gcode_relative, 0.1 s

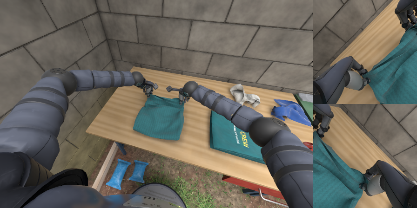R 660 1 867, -5 -1 -100, 99 15 -5, 3, tips 16 33 125, 23 51 126, 4 49 126, -13 47 122, -28 49 109. L 663 213 868, -5 1 -100, -98 19 5, 1, tips 17 -36 125, 21 -54 126, 7 -51 126, -13 -47 121, -27 -49 109. Base. Head 15 50. Camera 125 20 1452, 62 17 -77, 26 -97 0

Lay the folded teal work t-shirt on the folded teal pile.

T1 G91 G1 X-2.0 Y-0.1 Z2.4 A0.0 B0.0 C0.0 S0.0
T2 G91 G1 X-1.9 Y0.0 Z2.5 A0.0 B0.0 C0.0 S0.0
